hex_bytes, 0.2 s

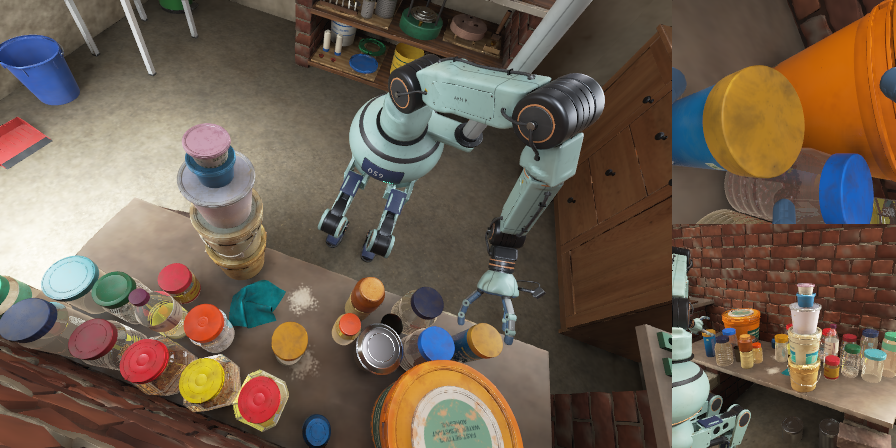R 509 766 167, -10 51 -86, -89 -43 -16, 128, tips 0 -73 147, 62 36 147, -62 36 147. Base. Camera 977, 11 86 50, 99 -13 0

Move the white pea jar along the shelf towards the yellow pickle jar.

8968B17628377AC7FE191800800800800800800800800800800800800
